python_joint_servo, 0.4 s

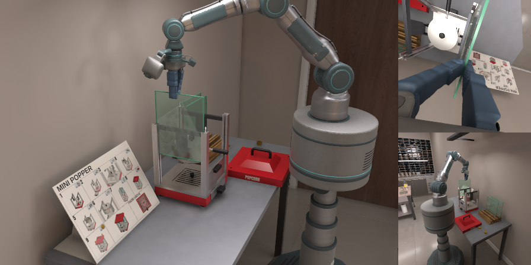R joints -50 39 71 1 70 35, 453 507 472, 0 2 -100, -25 97 2, 3. Torso joints 310. Base. Camera -589 1619 959, 59 -71 -39, -77 -64 0
arm.servo_j([-0.873, 0.674, 1.231, 0.010, 1.218, 0.613])
arm.gripper.move(0.003)
torso.move(0.310)
base.move(0.000, 0.000, 0.000)

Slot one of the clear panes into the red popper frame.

arm.servo_j([-0.872, 0.746, 1.332, 0.011, 1.045, 0.611])
arm.gripper.move(0.000)
